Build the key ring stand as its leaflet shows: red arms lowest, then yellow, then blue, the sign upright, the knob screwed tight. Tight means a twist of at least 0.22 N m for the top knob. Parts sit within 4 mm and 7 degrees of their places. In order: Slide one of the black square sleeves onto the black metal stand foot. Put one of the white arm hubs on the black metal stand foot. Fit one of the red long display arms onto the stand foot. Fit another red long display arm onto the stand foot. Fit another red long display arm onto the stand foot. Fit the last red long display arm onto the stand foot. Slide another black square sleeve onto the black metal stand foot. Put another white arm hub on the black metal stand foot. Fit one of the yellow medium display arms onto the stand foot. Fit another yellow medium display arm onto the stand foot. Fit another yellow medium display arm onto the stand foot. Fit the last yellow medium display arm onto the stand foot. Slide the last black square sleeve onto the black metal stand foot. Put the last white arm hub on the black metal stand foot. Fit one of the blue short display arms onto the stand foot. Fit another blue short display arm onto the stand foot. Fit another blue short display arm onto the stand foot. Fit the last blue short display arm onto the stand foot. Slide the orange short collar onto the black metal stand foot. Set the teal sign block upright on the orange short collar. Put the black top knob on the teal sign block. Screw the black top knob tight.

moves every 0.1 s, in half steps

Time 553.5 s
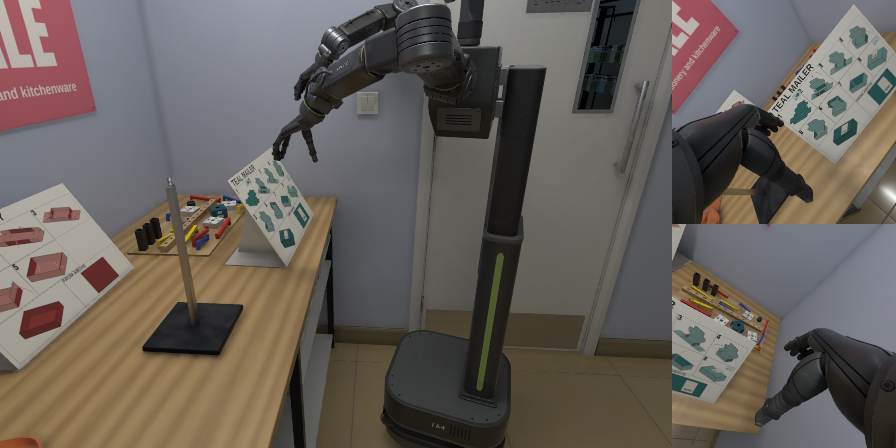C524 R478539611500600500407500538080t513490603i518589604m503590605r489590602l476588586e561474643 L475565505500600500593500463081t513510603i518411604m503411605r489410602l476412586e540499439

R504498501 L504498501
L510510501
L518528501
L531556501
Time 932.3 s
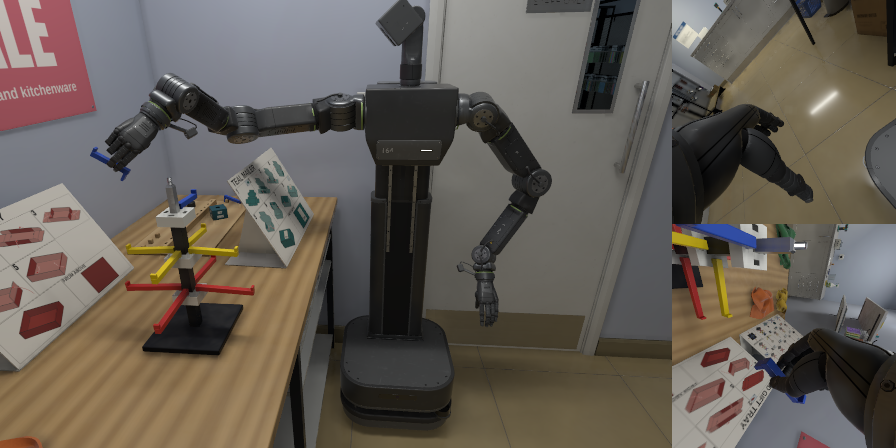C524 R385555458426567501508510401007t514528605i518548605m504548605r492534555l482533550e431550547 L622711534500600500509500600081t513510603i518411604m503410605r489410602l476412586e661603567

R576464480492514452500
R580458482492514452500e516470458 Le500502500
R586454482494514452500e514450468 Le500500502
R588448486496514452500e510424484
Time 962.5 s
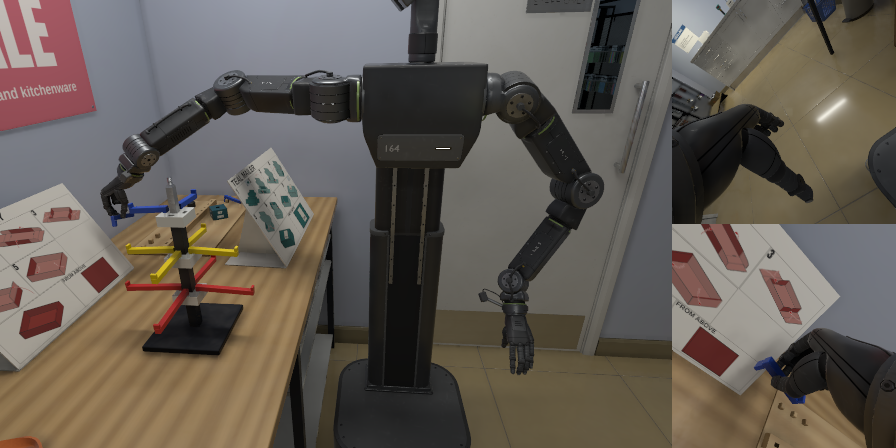C524 R349604504500600501401500511007t513530604i518550606m503549606r492534555l482533550e432527538 L615694459500600500509500600081t513510603i518411604m503410605r489410602l476412586e654585495

B553500500
B547500500
B540500500
B531500500
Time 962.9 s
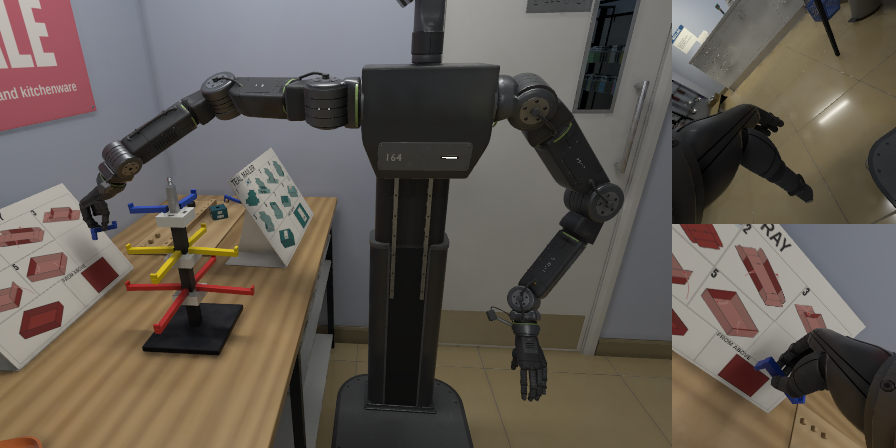C524 R347604484500600501401500511007t513530604i518550606m503549606r492534555l482533550e430527517 L613694439500600501509499600081t513510603i518411604m503410605r489410602l476412586e653585474

B522500500
B513500500
hold
hold
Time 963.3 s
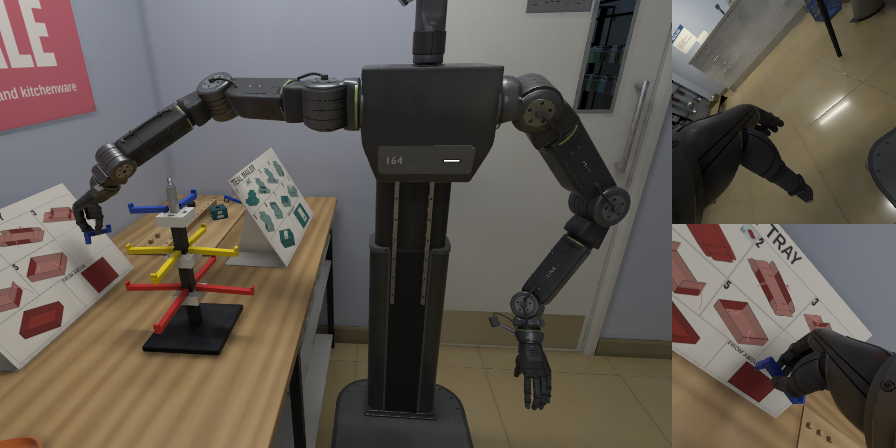C524 R347604480500600501401500511007t513530604i518550606m503549606r492534555l482533550e430527511 L613694435500600500509500600081t513510603i518411604m503410605r489410602l476412586e652585468

hold
hold
hold
R512484486504496500500
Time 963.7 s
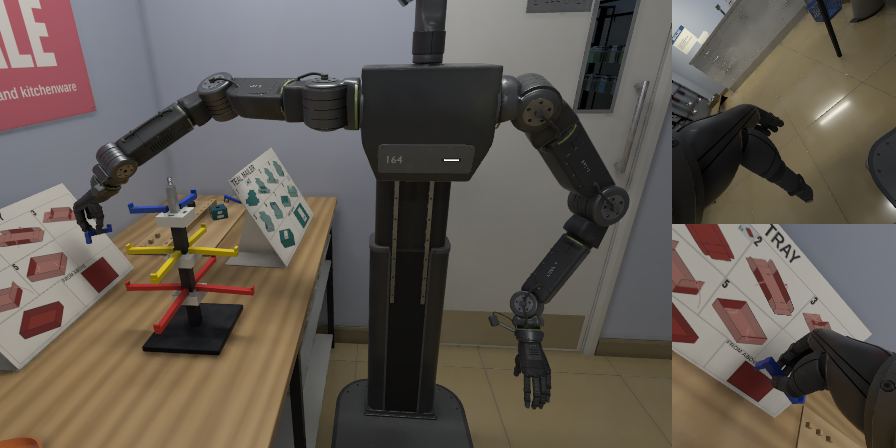C524 R347604480500600501401500511007t513530604i518550606m503549606r492534555l482533550e430527511 L613694435500600500509500600081t513510603i518411604m503410605r489410602l476412586e652585468

R524466476506490498500
R530438462508482498500
R530412448510474498500
R526396436510466498500
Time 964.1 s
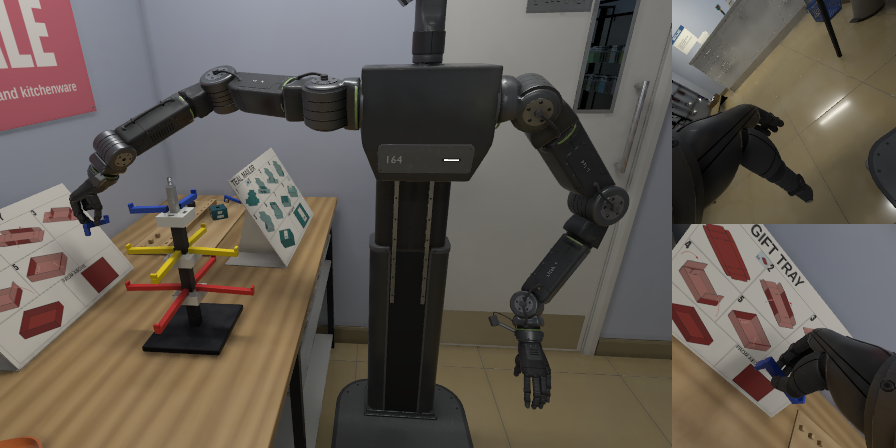C524 R351594474500600505400500501007t513530604i518550606m503549606r492534555l482533550e431523513 L613694435500600500509500600081t513510603i518411604m503410605r489410602l476412586e652585468

R520388432510458498500
R514392434508452498500
R512400438506448498500
R512410442504446500500e502494502
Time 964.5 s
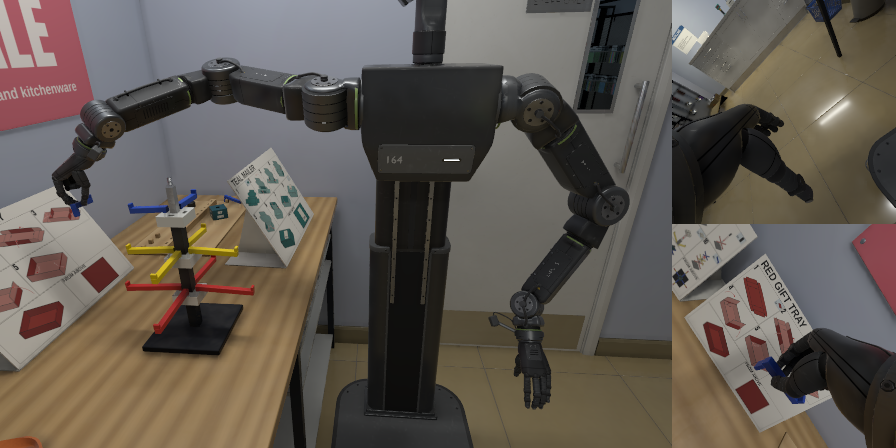C524 R352577464499599510403502475007t513530604i518550606m503549606r492534555l482533550e432518513 L613694435500600500509500600081t513510603i518411604m503410605r489410602l476412586e652585468

R512418446504446500500
R512426450502448502500
R514434452502448502500
R516440454500448502500
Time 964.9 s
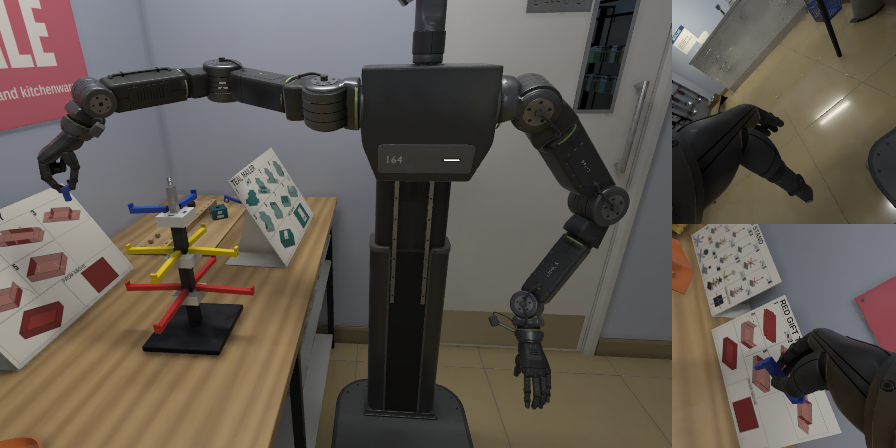C524 R354566456496599511414502448007t513530604i518550606m503549606r492534555l482533550e432518513 L613694435500600500509500600081t513510603i518411604m503410605r489410602l476412586e652585468

R518444456500448502500
R518448458500448500500
R520450460500446502500
R520454460500446502500
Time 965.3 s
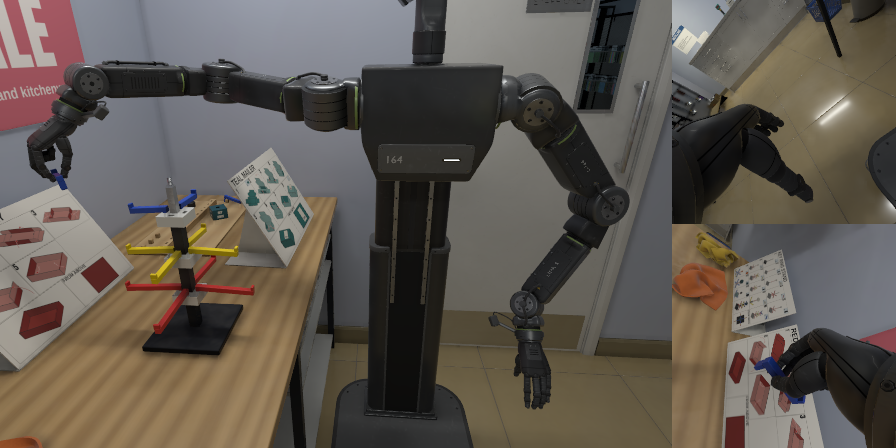C524 R356558450492599510433502426007t513530604i518550606m503549606r492534555l482533550e431519511 L613694435500600500509500600081t513510603i518411604m503410605r489410602l476412586e652585468

R522456462500448502500
R524460462500448502500
R524462464498448502500
R526464464498448502500
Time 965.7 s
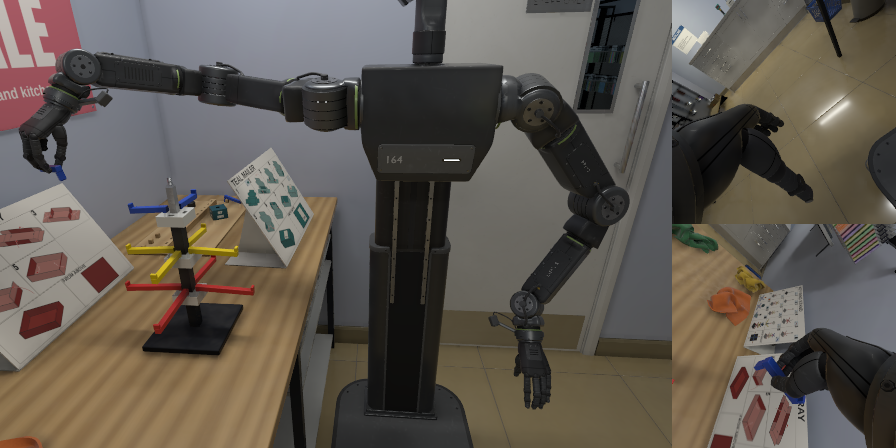C524 R359552443488599507457501410007t513530604i518550606m503549606r492534555l482533550e429521509 L613694435500600500509500600081t513510603i518411604m503410605r489410602l476412586e652585468

R528466466498448502500
R528470468500450502500
R528474470500452502500e490492476
R526478474500456502500e492484480
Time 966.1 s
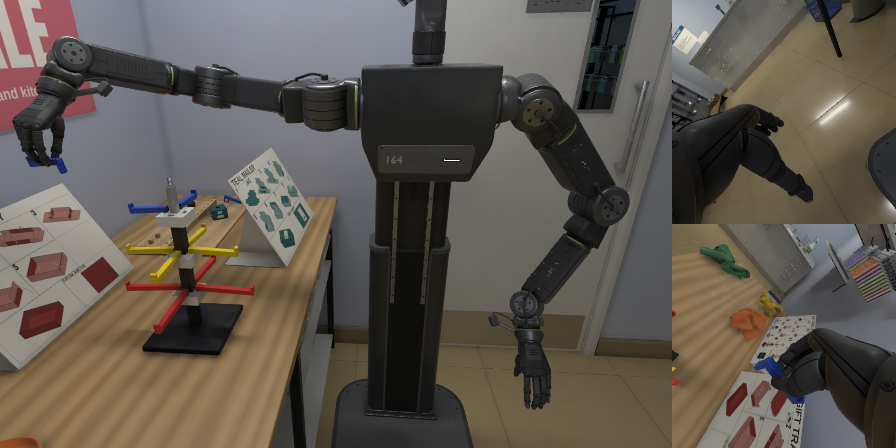C524 R363547438486599503483501401007t513530604i518550606m503549606r492534555l482533550e427522505 L613694435500600500509500600081t513510603i518411604m503410605r489410602l476412586e652585468

R524482478500464502500e494480484
R518486486500476502500e496486490
R510492492e498490494
R506496498500494500500
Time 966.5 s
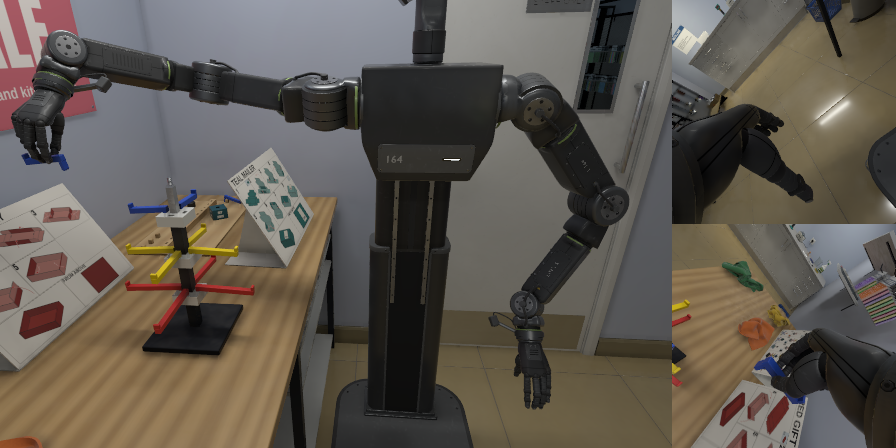C524 R365545436485599501496501400007t513530604i518550606m503549606r492534555l482533550e426519503 L613694435500600500509500600081t513510603i518411604m503410605r489410602l476412586e652585468

hold
R502498500
hold
hold
R510494494500490500500e500494496
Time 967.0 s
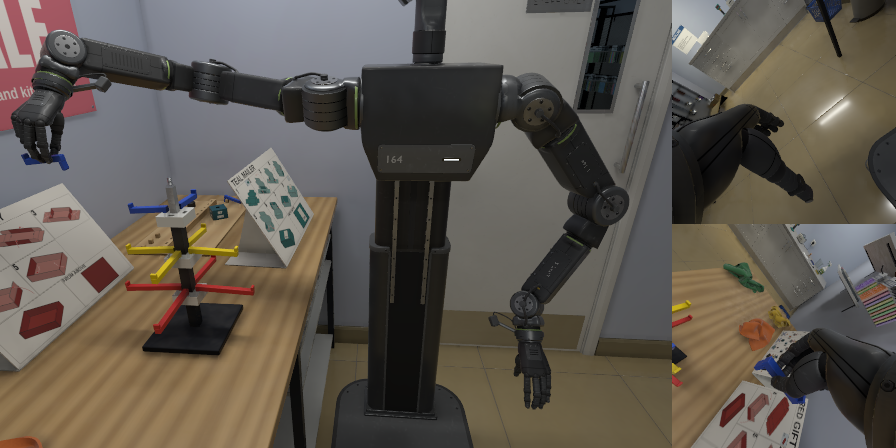C524 R365545436485599501497501400007t513530604i518550606m503549606r492534555l482533550e426519503 L613694435500600500509500600081t513510603i518411604m503410605r489410602l476412586e652585468

R516490488500480502500e498490492
R524486480498468502500e498486488
R530486476498460502500e496482482
R534486476498454502500e496480480
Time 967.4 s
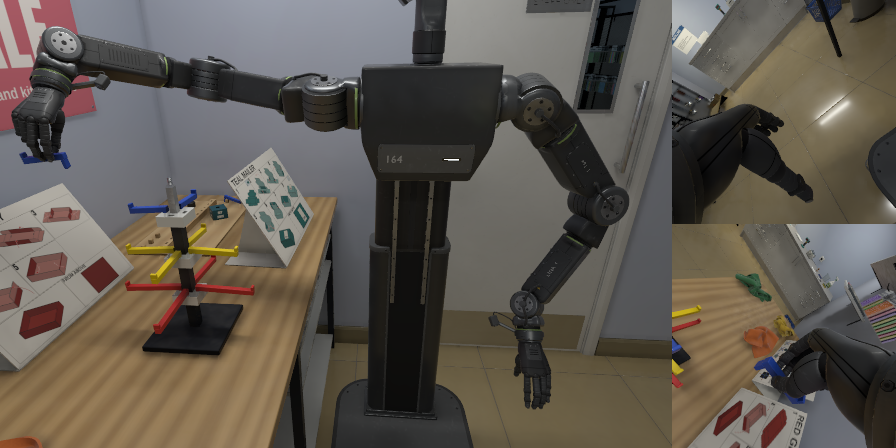C524 R368544433484599498512500401007t513530604i518550606m503549606r492534555l482533550e426517501 L613694435500600500509500600081t513510603i518411604m503410605r489410602l476412586e652585468

R536486476500452504500e494484478
R538488476500450504500e494482476
R540490476498450504500e496480478
R542494476498450502500e498474478
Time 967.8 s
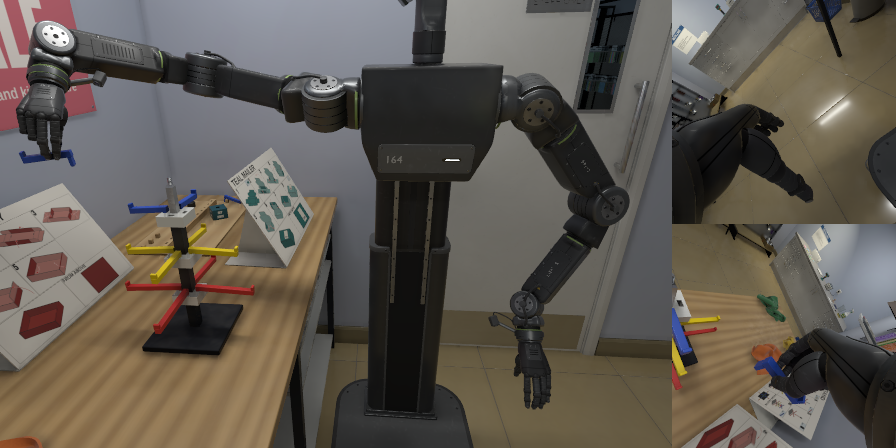C524 R374542429483598494538501407007t513530604i518550606m503549606r492534555l482533550e425514498 L613694435500600500509500600081t513510603i518411604m503410605r489410602l476412586e652585468

R544494478498452502500e502462480
R546496478498452502500e506450478
R546500480500452504500e510444478
R550504482500450504500e512444476
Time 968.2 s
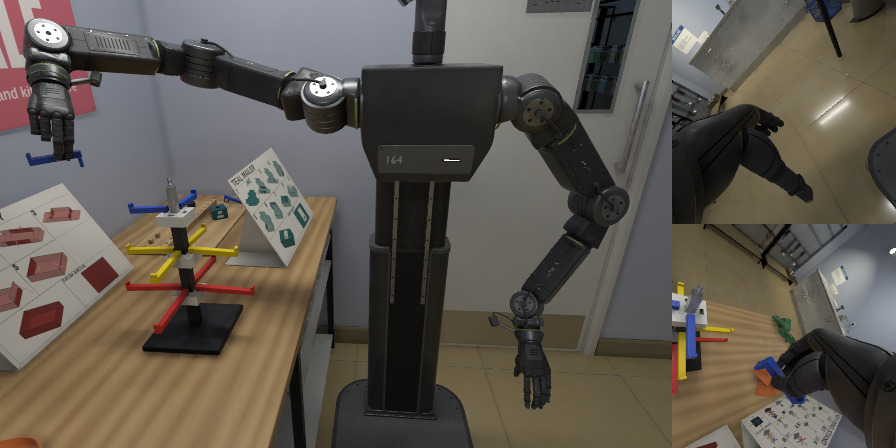C524 R380542425484598489561501421007t513530604i518550606m503549606r492534555l482533550e426507494 L613694435500600500509500600081t513510603i518411604m503410605r489410602l476412586e652585468

R552506484498450504500e512444476
R556510484498450504500e514450478
R558514486498452504500e514456482
R562520490498452506500e510468488
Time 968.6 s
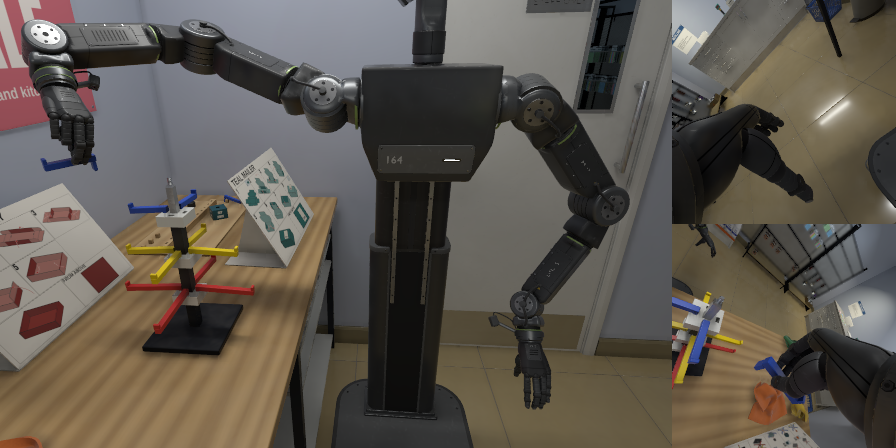C524 R388544422485598484580503441007t513530604i518550606m503549606r492534555l482533550e428498491 L613694435500600500509500600081t513510603i518411604m503410605r489410602l476412586e652585468

R566524492498452506500e508478496
R572532496498450506500e506490504
R578540500498452506500e504496510
R586550506498452506500e506500518
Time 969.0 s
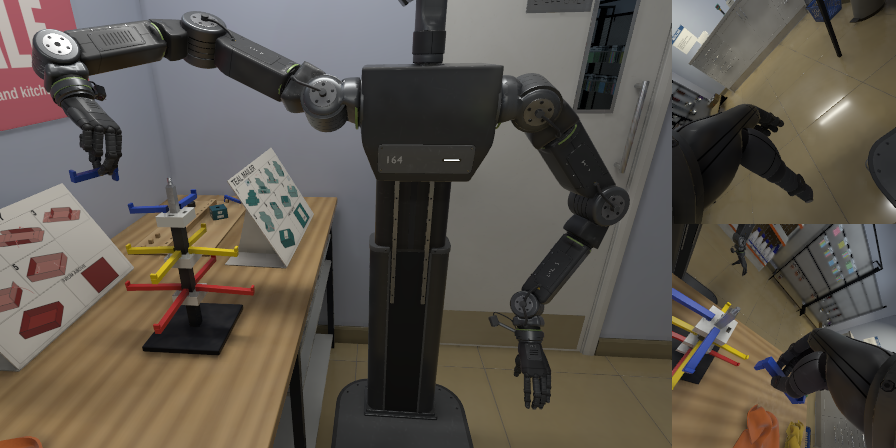C524 R399549421486597479593506464007t513530604i518550606m503549606r492534555l482533550e429496491 L613694435500600500509500600081t513510603i518411604m503410605r489410602l476412586e652585468

R590558510498456506500e506500522
R586562514498464504500e508500524
R578560516498472504500e508500522
R564552516498480502500e508500520
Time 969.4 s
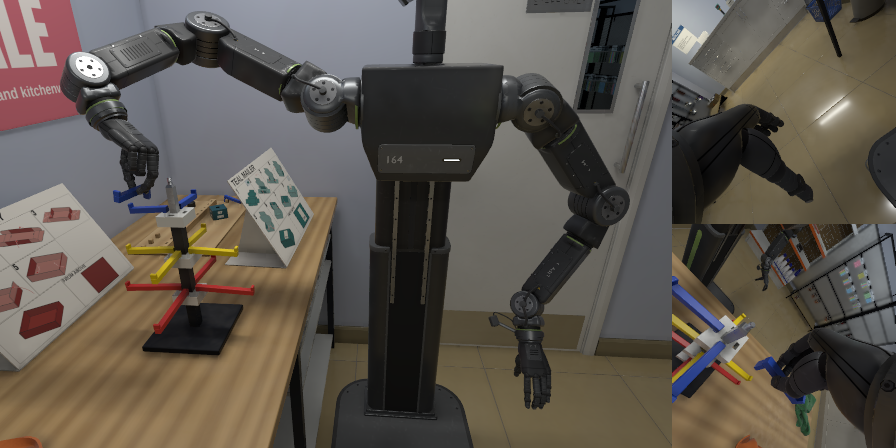C524 R413558422488596475598509485007t513530604i518550606m503549606r492534555l482533550e430495495 L613694435500600500509500600081t513510603i518411604m503410605r489410602l476412586e652585468

R548540516498486502500
R530524510
R516512506
hold
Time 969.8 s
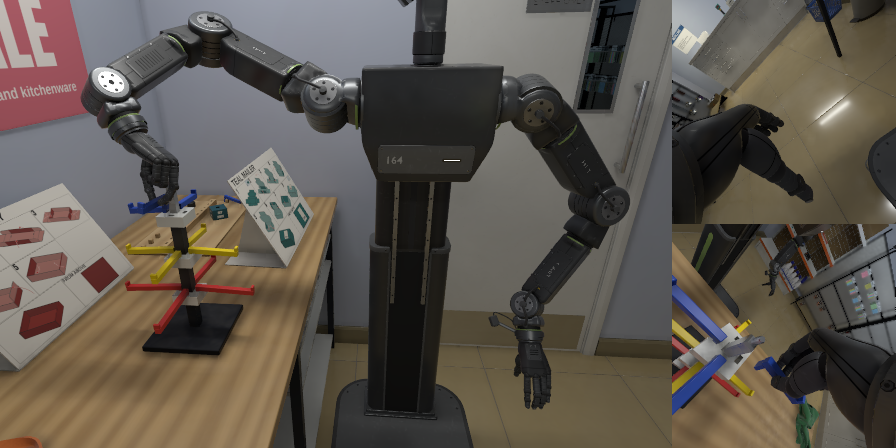C524 R419563424488596474599510491007t513530604i518550606m503549606r492534555l482533550e431495497 L613694435500600500509500600081t513510603i518411604m503410605r489410602l476412586e652585468

hold
hold
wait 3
R500502504500498496500
R500504508498496492500
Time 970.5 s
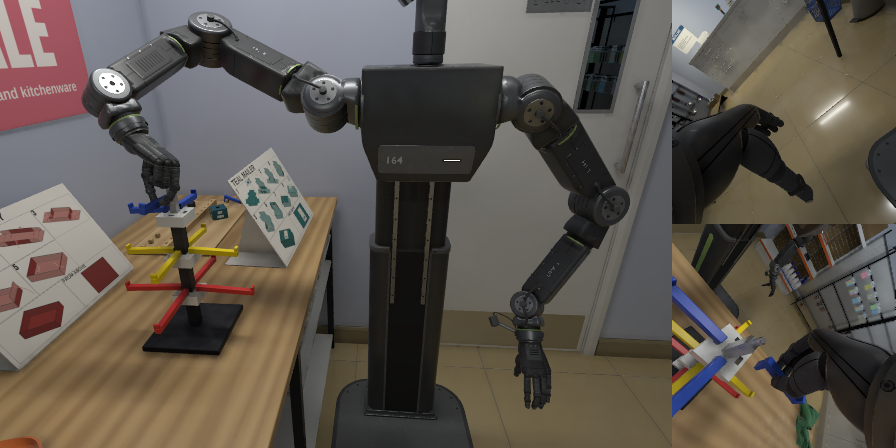C524 R419564424489596474599509491007t513530604i518550606m503549606r492534555l482533550e431496497 L613694435500600500509500600081t513510603i518411604m503410605r489410602l476412586e652585468

R498506510498494490500
R496506510498492488500
R496506512500492488500
R496506512500492488500
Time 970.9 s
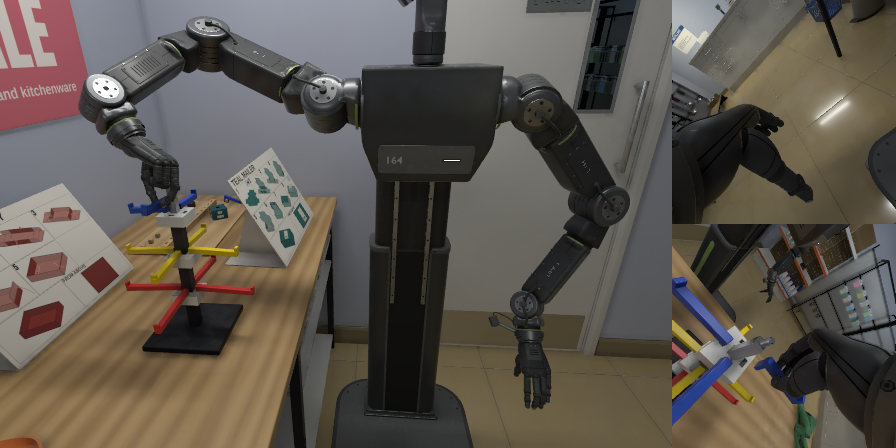C524 R418565426496596472600503495007t513530604i518550606m503549606r492534555l482533550e430498497 L613694435500600500509500600081t513510603i518411604m503410605r489410602l476412586e652585468

R498506512500494488500
R498508512500494488500
R498510512498494488500
R498512510498492488500
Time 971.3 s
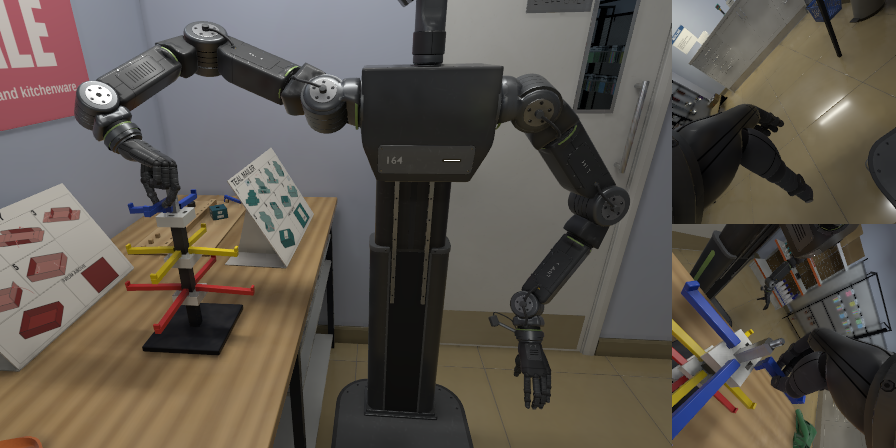C524 R418566427504596472600496498007t513530604i518550606m503549606r492534555l482533550e429500496 L613694435500600500509500600081t513510603i518411604m503410605r489410602l476412586e652585468

R498518508
R500522506500496494500
R500518504
hold
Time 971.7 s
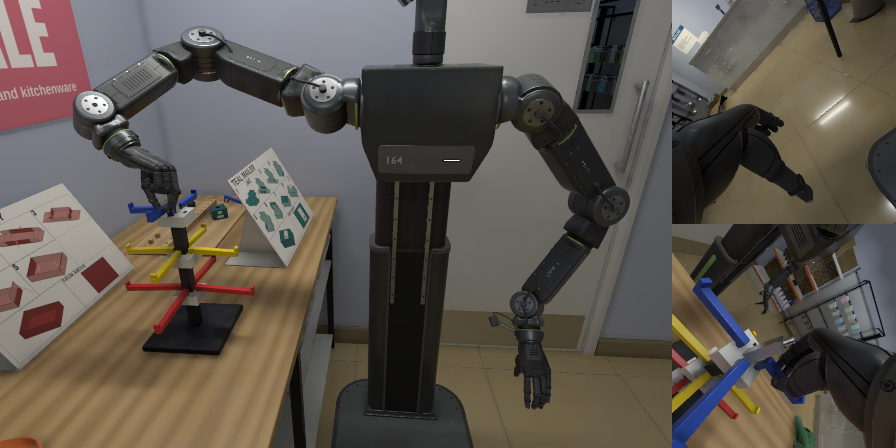C524 R418569428509595471600491501007t513530604i518550606m503549606r492534555l482533550e427503495 L613694435500600500509500600081t513510603i518411604m503410605r489410602l476412586e652585468

hold
hold
hold
R502510500
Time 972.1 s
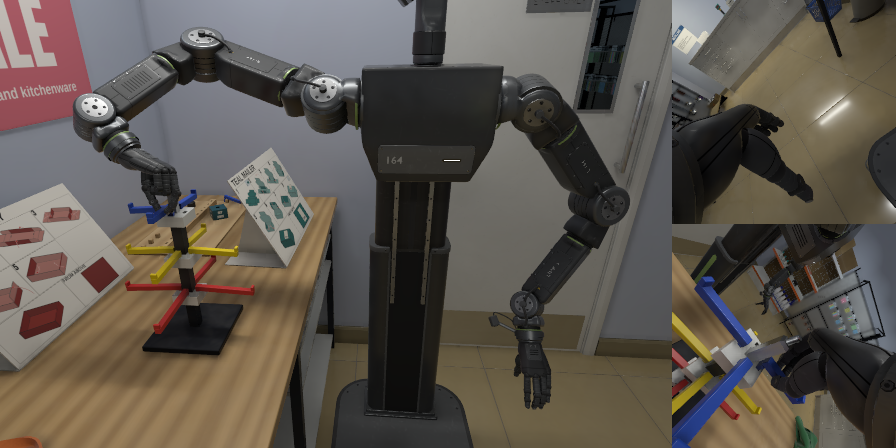C524 R418570428509595472600491501007t513530604i518550606m503549606r492534555l482533550e427503495 L613694435500600500509500600081t513510603i518411604m503410605r489410602l476412586e652585468

R502518500
R502518500
hold
hold
